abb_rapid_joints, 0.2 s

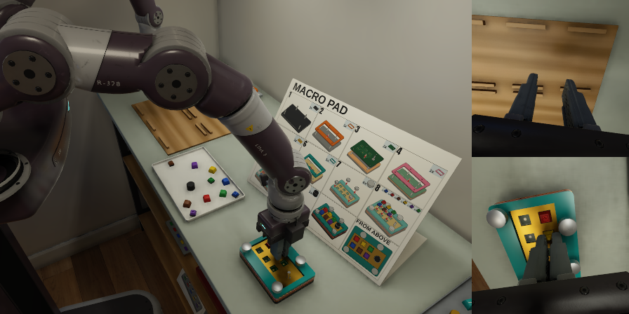R joints 6 62 26 59 0 33 68, 533 -237 41, -1 0 -100, 96 27 -1, 8. L joints 40 43 22 95 0 21 -31, 366 441 120, -1 -1 -100, -15 99 0, 36. Torso joints 867. Base. Camera 321 -674 683, 20 75 -63, 96 -27 -1
T_ROB_R: MoveAbsJ [6.0,62.1,26.2,59.0,0.2,33.4,68.2], vmax, fine, tool0;
T_ROB_R: g_MoveTo 7.8;
T_ROB_L: MoveAbsJ [39.7,42.7,21.6,94.7,0.1,21.4,-31.4], vmax, fine, tool0;
T_ROB_L: g_MoveTo 35.8;
Set_torso [867.1];
Set_base [0.0,0.0,0.0];

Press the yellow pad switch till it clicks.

T_ROB_R: MoveAbsJ [6.0,61.8,26.1,59.1,0.2,33.6,68.2], vmax, fine, tool0;
T_ROB_R: g_MoveTo 12.7;
T_ROB_L: MoveAbsJ [39.7,42.8,21.6,94.6,0.1,21.4,-31.3], vmax, fine, tool0;
Set_base [-0.1,-0.1,0.0];
